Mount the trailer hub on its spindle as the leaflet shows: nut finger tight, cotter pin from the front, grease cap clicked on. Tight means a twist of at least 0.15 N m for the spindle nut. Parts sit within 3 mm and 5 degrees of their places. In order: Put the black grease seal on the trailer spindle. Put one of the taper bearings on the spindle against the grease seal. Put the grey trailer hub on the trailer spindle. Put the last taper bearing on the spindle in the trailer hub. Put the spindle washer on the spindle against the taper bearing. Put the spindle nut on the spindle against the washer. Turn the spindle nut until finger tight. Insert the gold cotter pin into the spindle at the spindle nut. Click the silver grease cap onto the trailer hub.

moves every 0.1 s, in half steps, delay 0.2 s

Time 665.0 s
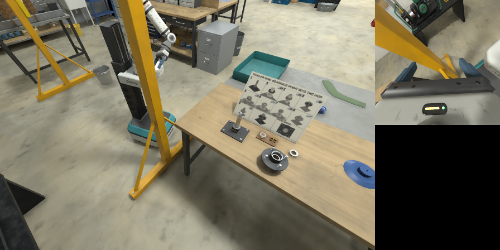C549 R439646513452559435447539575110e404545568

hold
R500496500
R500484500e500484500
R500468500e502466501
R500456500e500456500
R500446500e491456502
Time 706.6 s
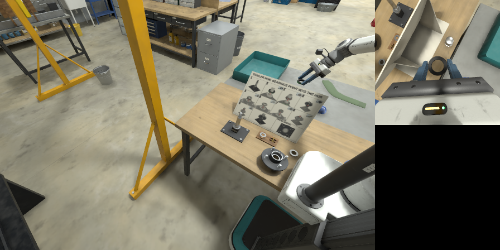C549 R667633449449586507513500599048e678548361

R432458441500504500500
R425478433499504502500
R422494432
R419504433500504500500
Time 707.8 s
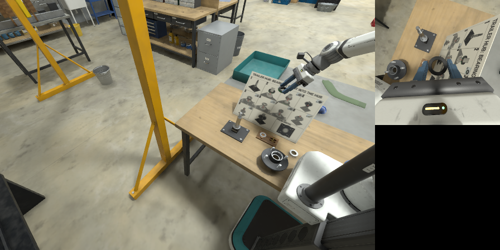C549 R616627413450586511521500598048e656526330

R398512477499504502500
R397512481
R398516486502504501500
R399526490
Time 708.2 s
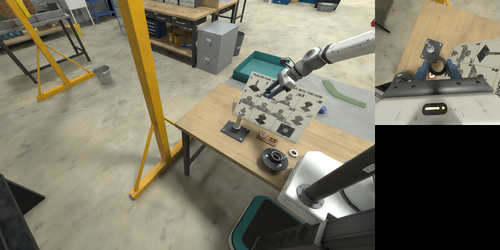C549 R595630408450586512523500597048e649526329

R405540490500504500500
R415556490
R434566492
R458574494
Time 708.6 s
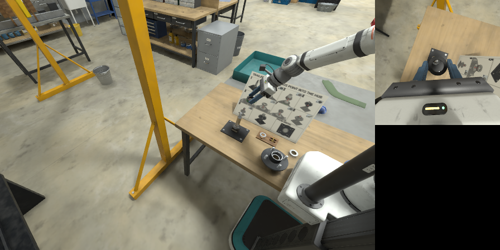C549 R575638405451586513526500597048e638530334

R480564498
R496544501
R500522500
R502510499
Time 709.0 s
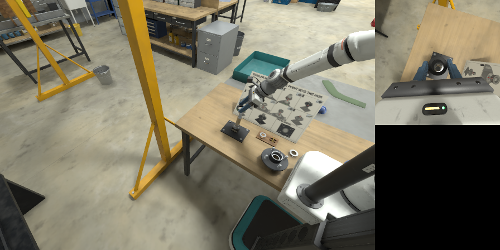C549 R568651405451586513526500597048e632536340

hold
hold
hold
hold
R507508498
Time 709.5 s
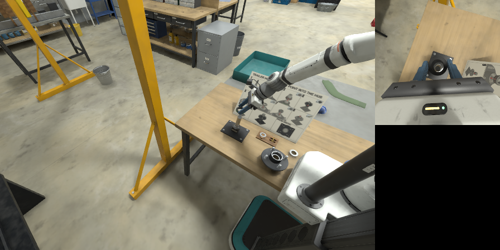C549 R569652405451586513526500597048e632537341

R512520495
R511544497
R505562497
R501576498
R501576498
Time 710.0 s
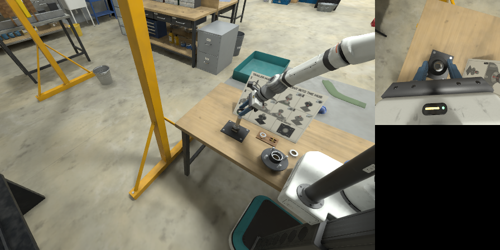C549 R571659404450586513526500597048e630540345

R501572498
R500564500
R500546500
R500526500
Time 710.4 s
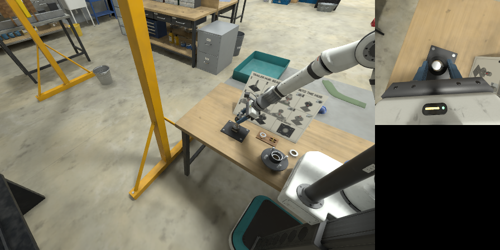C549 R570673404450586513526500597048e627546351

R500510500
hold
hold
hold
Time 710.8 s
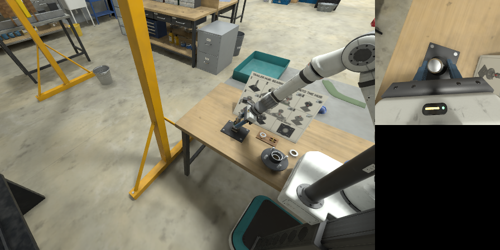C549 R570679404450586513526500597048e624550355

hold
R501504498
R501510498
R500514500
R499512502
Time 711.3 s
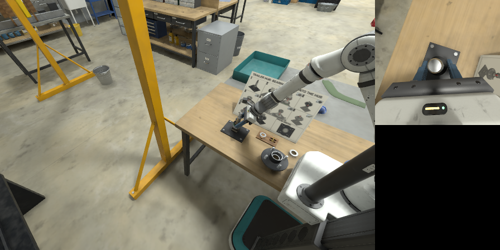C549 R570680404450586513526500597048e624551355

R500510500
R501510498
R501510498
R500510500
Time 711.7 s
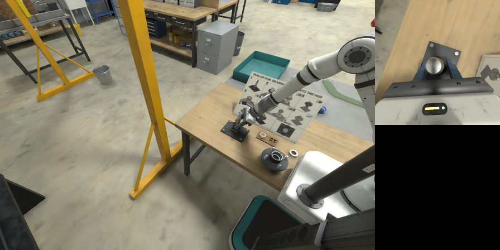C549 R570683404450586514526500597048e623553356

hold
R500502500
hold
hold
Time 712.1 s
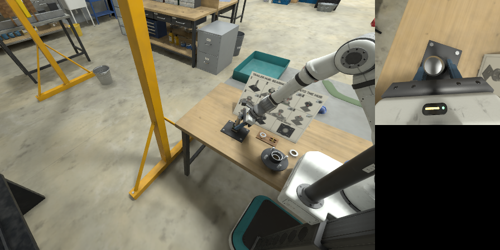C549 R570684404450586513526500597048e623554357

R500500500500500500514
R500500500500500500512
hold
hold
hold
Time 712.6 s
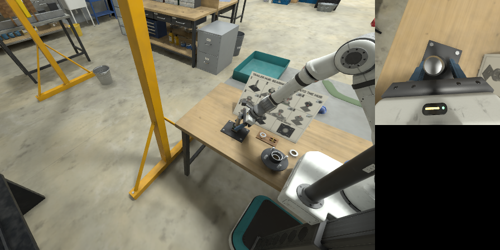C549 R570684404450586513526500597060e623554357

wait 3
R504486499500496500500
R509470496499492498500
R517444492499482496500
R522422490499474496500
R530408488500470494500
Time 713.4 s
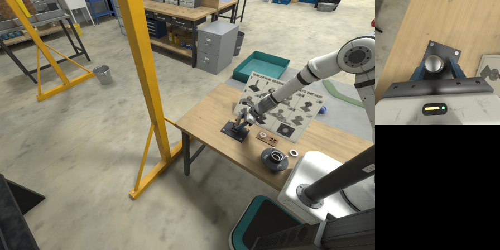C549 R571681404450586512523500597060e624552356

R539406486500466494500
R546412484498464491500
R557422483498464491500
R566436479500464492500
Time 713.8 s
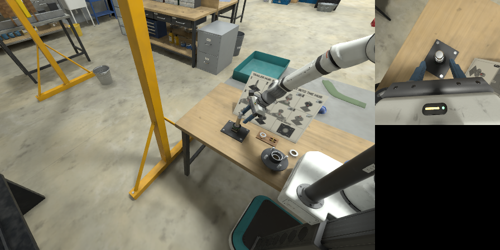C549 R577664401453588502502499600060e633541348

R575450478500462492460
R584466474500462492500
R593482472500462492500
R600498470502464494500
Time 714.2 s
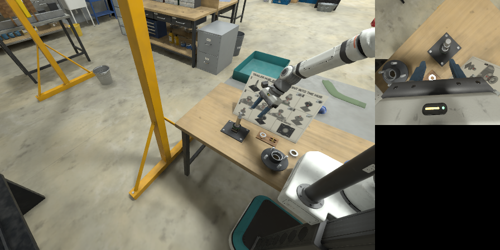C549 R593649396460591489473500596060e643532339

R604508471502464494500
R606514472502466492500
R606516472504466493500
R606518470504466495500
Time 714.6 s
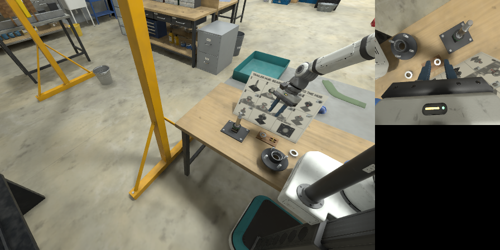C549 R614649390468593481449500586024e651530337

R606518470504466495500
R606518472504466493500
R606518472504466493500
R606518472505466495500
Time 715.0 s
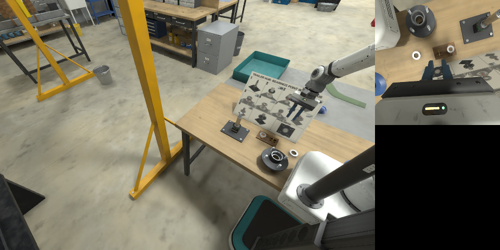C549 R637652385477595478430499571020e658528335

R606518472505466495500
R606518472505466495500
R605516474505466495500
R607518474505466495500
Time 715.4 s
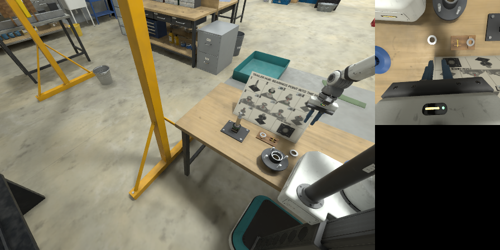C549 R659656379485596477415500553020e665527334

R607518476505464495500
R601520481507464496500
R594522489507464498500
R585524499507462498500
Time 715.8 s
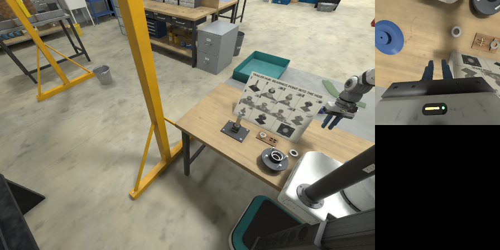C549 R681659374493598479405500530020e673528333

R576526511507462498500
R561526526509462498500
R550528535509462498500
R536530548508464500500
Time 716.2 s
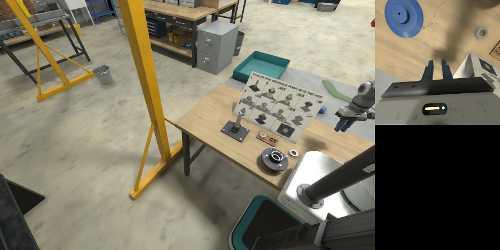C549 R698664375499599483400499504020e681531336

R525532559508464500500
R511532572508464500500
R500532581508462500500
R487534590508464502500
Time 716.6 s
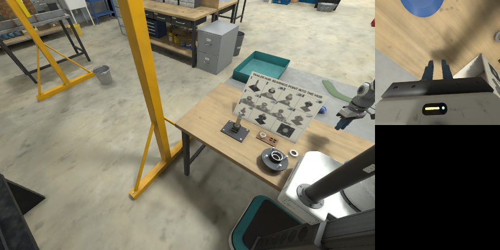C549 R705671385502599489403500477020e684537345

R479536594508466502500
R475534595507466504500
R474532590507464504500
R475532580507464504500
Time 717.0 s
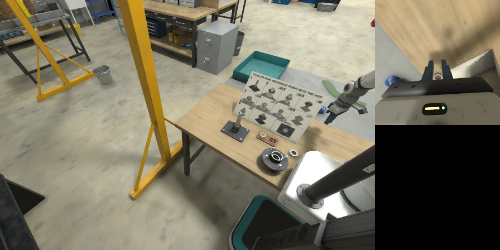C549 R702678405503600495412500452020e684546357

R478532571507468504500
R482532562505480504500
R485534552
R489532530
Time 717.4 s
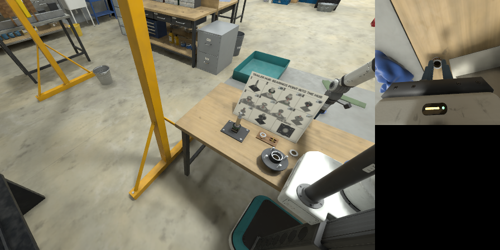C549 R697685421500600499426500433020e682555366

R495524511
R500512500
hold
hold
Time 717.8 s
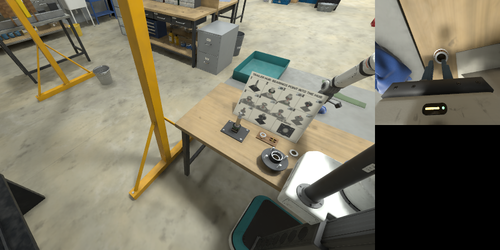C549 R696691427500600500427500432020e682560370

hold
hold
R507506498
R512512495
R509518496
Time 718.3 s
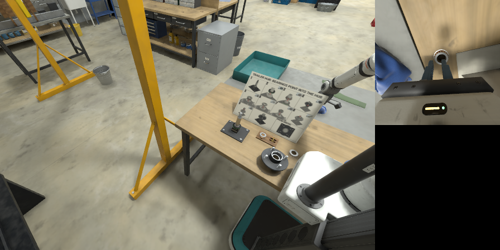C549 R696691427500600500427500432020e682561370

R503520497
R501520498
R500518500
hold
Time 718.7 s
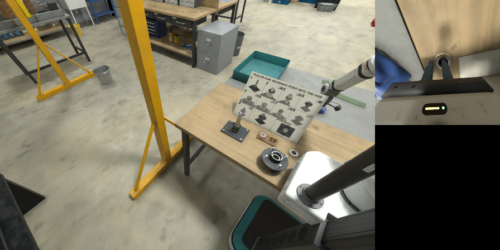C549 R697695426500600500427500432020e684563372

hold
hold
hold
R500500500500500500480
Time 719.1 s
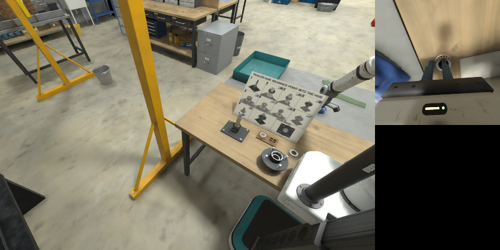C549 R697697426500600500427500432020e684564372

hold
hold
hold
R501498498
R506490493500498500500
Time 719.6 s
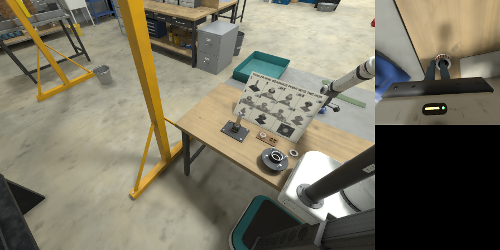C549 R697697426500600500427500432011e684564372

R516480486500494500500
R538476467500486500500
R560478450500480500500
R575482440500474500500
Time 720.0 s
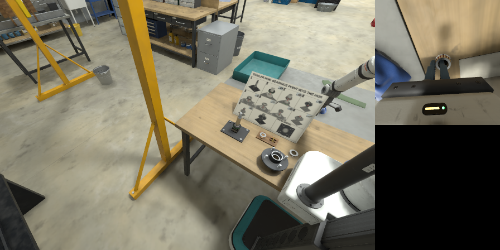C549 R700694424500600500429500429011e686561369

R581486434498470499500
R584490432498470499500
R584494430500474500500
R584494430501474498500
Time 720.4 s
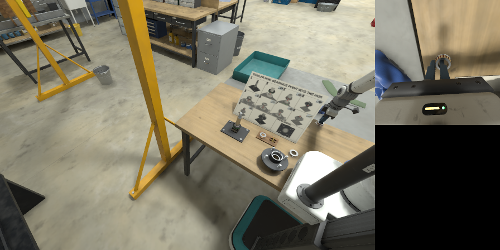C549 R716691411500600500444500417011e696556362

R582494430501474498500
R582494430498474499500
R584494432498476499500
R584494432498476499500
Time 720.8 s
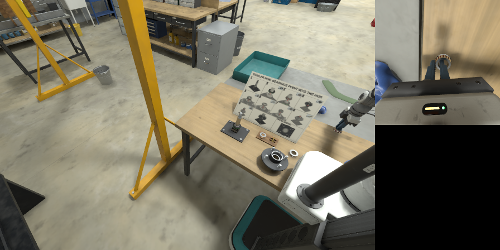C549 R731690398500600500459500409011e704554355

R584494430500474500500
R584496430500470500500
R584496432501470498500
R578498437499474498500
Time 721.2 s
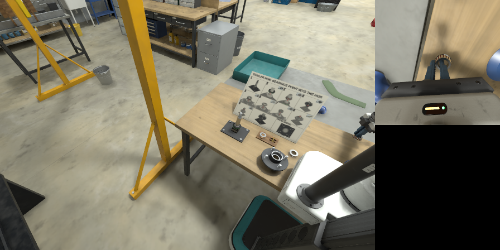C549 R751689382499600500479500402011e717553344

R570498445498480499500
R553502461
R537504479
R517504492
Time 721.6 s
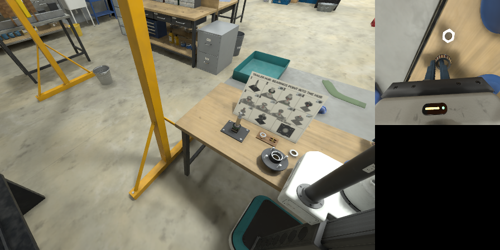C549 R767688370500600500496500400011e725555337

hold
hold
hold
hold
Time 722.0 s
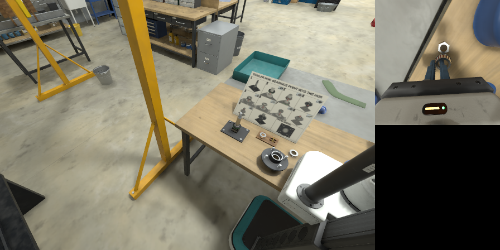C549 R771689368500600500496500400011e726556336

R509500498
R518502495
R529506494
R535510493
R529514494
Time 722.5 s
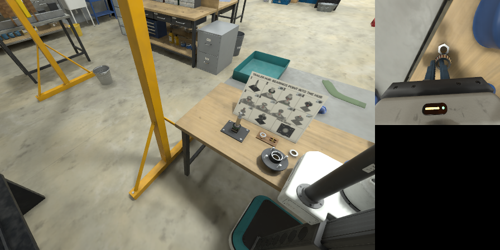C549 R773690367500600499497499400011e728558336

R518514495
R507512498
R502508501501500498514
R500504500501500498509
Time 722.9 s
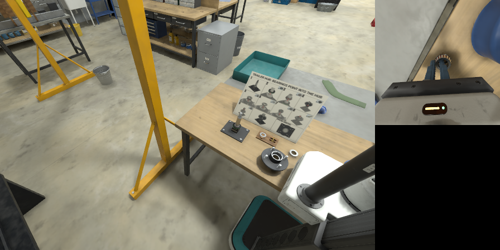C549 R778693366500600500496500400011e731561335

hold
hold
hold
hold
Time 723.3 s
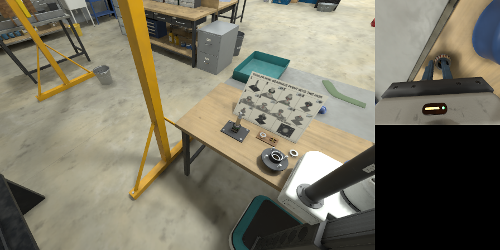C549 R778694366500600500496500400020e731561336

R500490500
R500480500
R500474500
R498476499500500500538
R501484498500504492500
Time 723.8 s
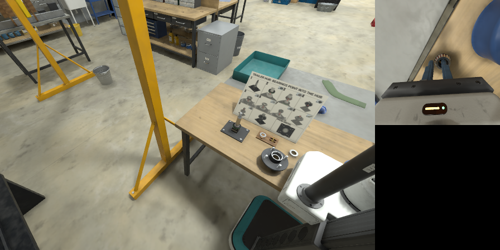C549 R779691367501600500496500400020e730559335

R504494495499512483500
R502498492498518472500
R502498492495520465500
R502498492495520465500
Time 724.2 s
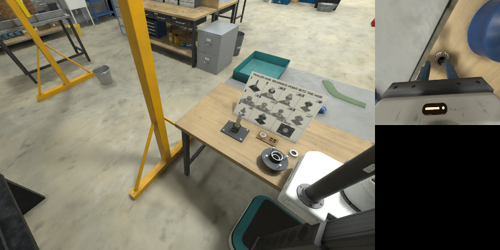C549 R779688366509600499491500400045e727556335

R502498492494520469500
R503498490492522469500
R503498490489522466500
R504508493492518471500
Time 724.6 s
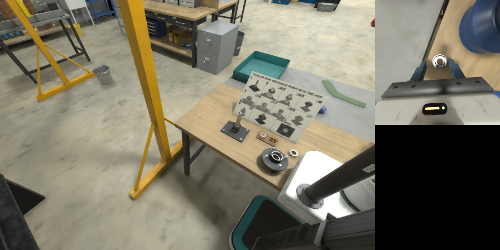C549 R780688364532594492476500403058e722554339

R504522495494514477500
R501530496
R501528498499504496500
R501516498
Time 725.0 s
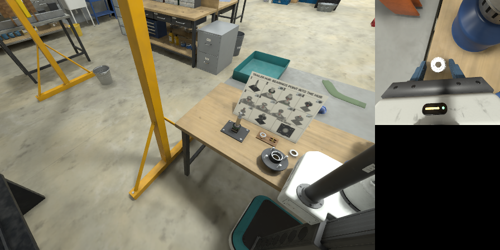C549 R780691362547586482465500406058e722558345

R500506500
hold
hold
R501500498500500500460
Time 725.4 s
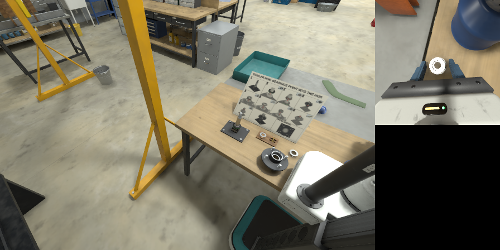C549 R780694362548586482464500407058e723560346

R501500498500500500460
R498500499500500500460
R498500499500500500460
R500498500500500500460
